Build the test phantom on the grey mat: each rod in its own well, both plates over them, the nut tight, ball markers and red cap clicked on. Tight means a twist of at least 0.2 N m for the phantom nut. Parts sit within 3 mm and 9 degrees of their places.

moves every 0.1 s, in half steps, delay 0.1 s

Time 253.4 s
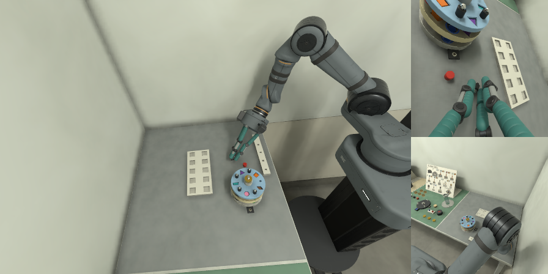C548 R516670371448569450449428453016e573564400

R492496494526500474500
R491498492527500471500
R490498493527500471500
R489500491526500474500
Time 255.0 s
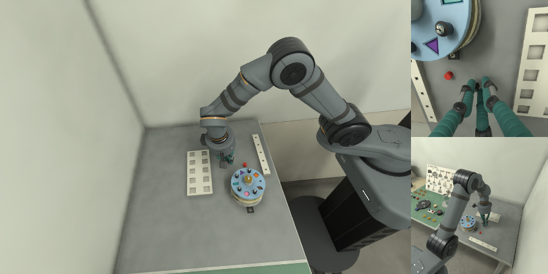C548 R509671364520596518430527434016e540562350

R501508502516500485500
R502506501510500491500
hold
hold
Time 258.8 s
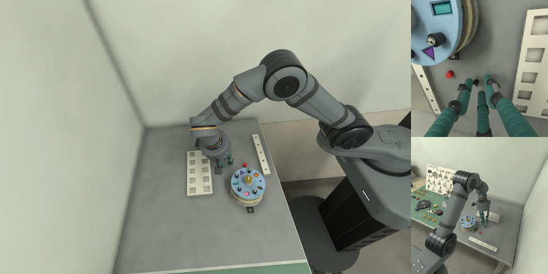C548 R508668363520596519430527434029e541560350

R519488515478500523500
R519498515480500523500
R514506511484500517500
R506508507488500510500
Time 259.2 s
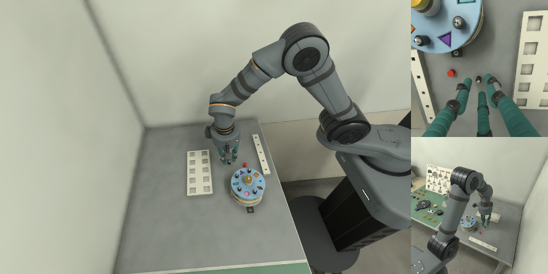C548 R511667366503600504427505432031e552552359

R501504504493500504500
hold
R500500500
hold
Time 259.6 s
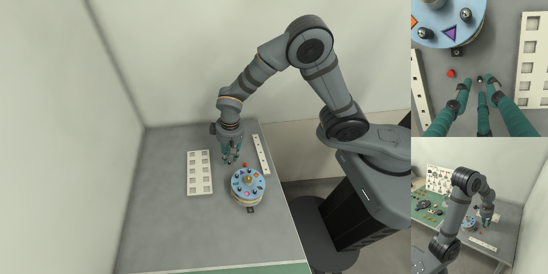C548 R512667366500600500427500431031e553552361

R500504500
R499518498
R499530496
R499532498
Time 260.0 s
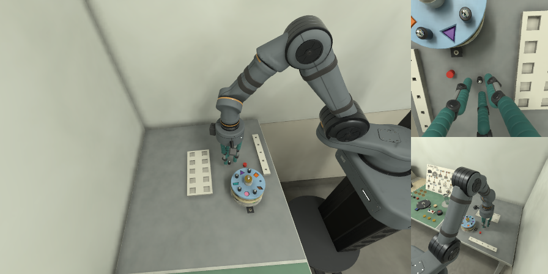C548 R512670366500600500427500431031e551554361

R500524500
hold
hold
R500500500
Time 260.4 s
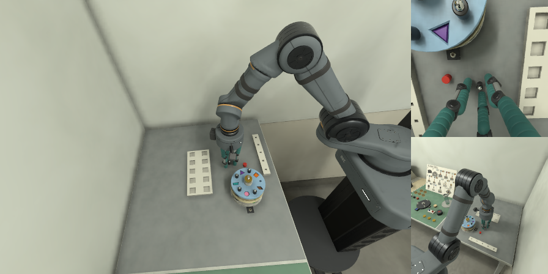C548 R512674366500600500427500431031e549555361

R500500500500500500477
hold
hold
hold
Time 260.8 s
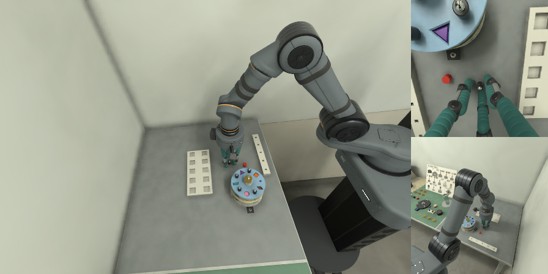C548 R512674366500600500427500431020e549555361

hold
hold
hold
hold
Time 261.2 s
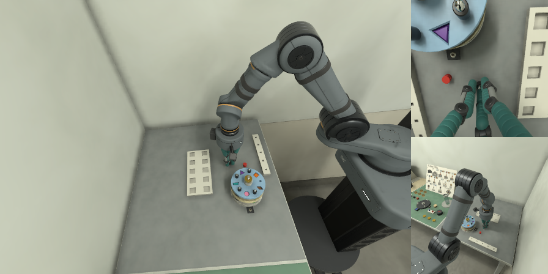C548 R512674366500600500427500431012e549555361

R500496500
R501474498
R508450493
R527430478
R546420464
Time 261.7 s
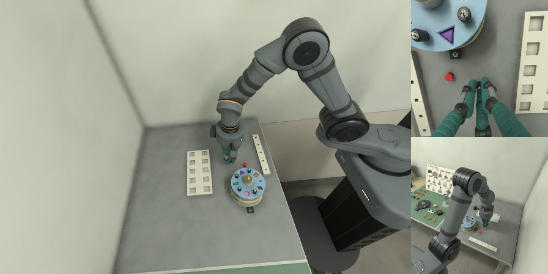C548 R513667365500600500427500431012e556550359

R562426449
R572442439
R574456431
R569468422
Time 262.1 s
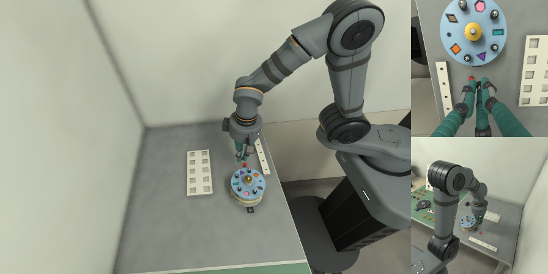C548 R526652354499600500427499431012e575541352

R554486413
R536502415
R517520437499500498500
R504528465
